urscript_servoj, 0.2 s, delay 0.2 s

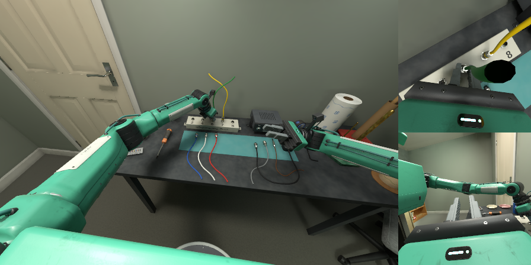R joints 82 61 -104 98 19 70 57, 529 -193 254, -17 95 28, 99 15 7, 22. L joints 72 12 -73 56 68 -60 1, 821 13 61, 38 -33 -86, -65 -76 1, 17. Torso joints 563. Camera 137 9 598, 71 9 -70, 12 -99 0
servoj([1.4259, 1.0689, -1.8067, 1.7165, 0.3309, 1.2209, 0.9969]) # right
rq_move(203) # right
servoj([1.2583, 0.2080, -1.2750, 0.9794, 1.1893, -1.0502, 0.0157]) # left
rq_move(215) # left
set_torso([0.563])

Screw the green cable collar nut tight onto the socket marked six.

servoj([1.2931, 0.0765, -1.1444, 0.5840, 1.5180, -1.2345, -0.9936]) # left
rq_move(224) # left
